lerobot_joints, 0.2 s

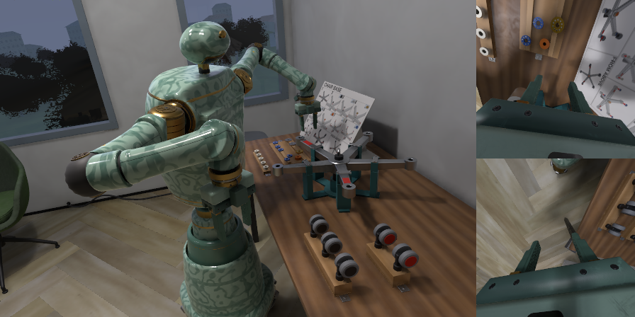R joints 85 89 -67 118 -128 122 -169, 370 -442 300, 0 0 -100, 42 91 0, 63. L joints 43 110 -62 120 113 -66 -23, 294 502 181, 4 -5 -100, 81 59 0, 51. Torso joints 300. Base. Camera 684 -954 737, -44 80 -41, 90 42 -13
{"right_j1.pos": 85.4, "right_j2.pos": 89.4, "right_j3.pos": -67.0, "right_j4.pos": 117.7, "right_j5.pos": -127.5, "right_j6.pos": 122.1, "right_j7.pos": -168.6, "right_grip.pos": 57, "left_j1.pos": 43.0, "left_j2.pos": 110.3, "left_j3.pos": -62.4, "left_j4.pos": 120.2, "left_j5.pos": 112.8, "left_j6.pos": -66.3, "left_j7.pos": -23.5, "left_grip.pos": 47, "t1.pos": 299.6, "forward.pos": 0.0, "left.pos": 0.0, "turn_left.pos": 0.0}

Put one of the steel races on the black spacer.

{"right_j1.pos": 85.5, "right_j2.pos": 89.4, "right_j3.pos": -66.9, "right_j4.pos": 117.8, "right_j5.pos": -127.6, "right_j6.pos": 122.3, "right_j7.pos": -168.7, "right_grip.pos": 57, "left_j1.pos": 44.4, "left_j2.pos": 113.2, "left_j3.pos": -70.6, "left_j4.pos": 116.6, "left_j5.pos": 110.5, "left_j6.pos": -61.7, "left_j7.pos": -33.2, "left_grip.pos": 49, "t1.pos": 299.0, "forward.pos": 0.0, "left.pos": 0.0, "turn_left.pos": 0.0}
